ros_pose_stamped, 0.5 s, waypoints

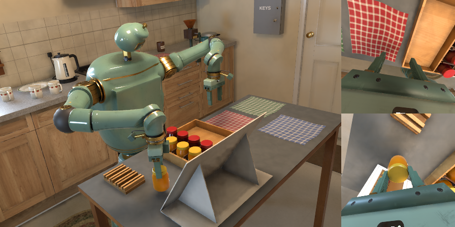R 548 -243 112, 1 1 -100, -70 72 0, 51. L 381 293 165, 1 0 -100, 0 -100 0, 66. Base. Camera 1242 -782 716, -68 61 -40, 69 72 -9
right_pose: {position: {x: 0.5478, y: -0.2430, z: 0.1120}, orientation: {x: -0.377, y: 0.926, z: 0.002, w: 0.004}}
right_gripper: {position: 0.0512}
left_pose: {position: {x: 0.3808, y: 0.2933, z: 0.1654}, orientation: {x: -1.000, y: 0.001, z: -0.004, w: 0.001}}
left_gripper: {position: 0.0656}
base: {forward: 0.0000, left: 0.0000, turn_left: 0.000}

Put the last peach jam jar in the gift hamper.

right_pose: {position: {x: 0.4899, y: -0.2170, z: 0.1589}, orientation: {x: -0.380, y: 0.925, z: 0.006, w: 0.003}}
right_gripper: {position: 0.0414}
left_pose: {position: {x: 0.3805, y: 0.2936, z: 0.1652}, orientation: {x: -1.000, y: 0.001, z: -0.004, w: 0.001}}
base: {forward: 0.0001, left: 0.0002, turn_left: 0.000}
